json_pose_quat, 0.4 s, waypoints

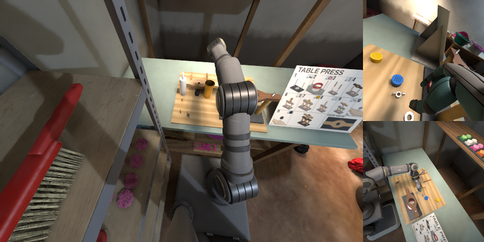R 564 -34 932, 25 -8 -96, -33 -94 -1, 20, tips 13 17 104, 13 62 105, 5 37 63. Base. Camera 7 167 1392, 51 6 -86, 12 -99 0
{"arm": {"position": [0.564, -0.034, 0.932], "rotation": [0.019, 0.977, -0.166, 0.133], "gripper": 0.020, "thumb": [0.013, 0.017, 0.104], "index": [0.013, 0.062, 0.105], "middle": [0.005, 0.037, 0.063]}, "base": [0.000, 0.000, 0.000]}

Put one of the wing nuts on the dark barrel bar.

{"arm": {"position": [0.587, -0.070, 0.821], "rotation": [0.021, 0.974, -0.187, 0.126], "gripper": 0.021, "thumb": [0.013, 0.016, 0.104], "index": [0.013, 0.063, 0.105], "middle": [0.005, 0.037, 0.062]}}
